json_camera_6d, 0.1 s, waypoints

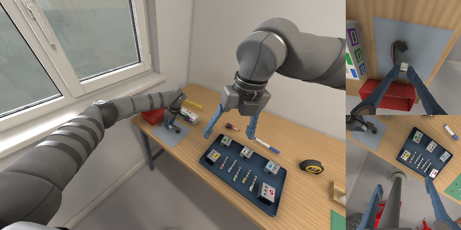R 177 60 415, 0 75 66, 100 2 -2, 124. L -25 63 829, -18 61 78, -68 49 -54, 22. Camera 634, 0 -75 -66
{"right": {"position": [0.177, 0.060, 0.415], "rotation": [0.024, -0.663, 0.748, 1.000, 0.017, -0.017], "gripper": 0.124}, "left": {"position": [-0.025, 0.063, 0.829], "rotation": [0.708, 0.627, -0.324, -0.682, 0.490, -0.543], "gripper": 0.022}}

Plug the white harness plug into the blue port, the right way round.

{"right": {"position": [0.178, 0.060, 0.415], "rotation": [0.024, -0.663, 0.748, 1.000, 0.017, -0.017], "gripper": 0.124}, "left": {"position": [-0.031, 0.068, 0.825], "rotation": [0.927, 0.374, -0.029, -0.281, 0.639, -0.716], "gripper": 0.015}}
